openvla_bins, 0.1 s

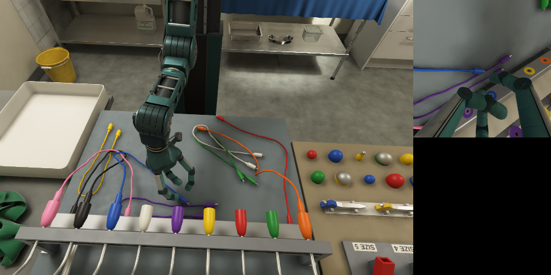R -78 146 659, 33 85 41, 55 18 -81, 35, tips 0 30 107, 20 12 152, -21 12 152. Base. Camera 1526, 3 -61 -79

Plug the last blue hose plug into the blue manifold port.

128 128 128 128 127 127 60 128 128 128 128 128 128 128 128 128 128 128 128
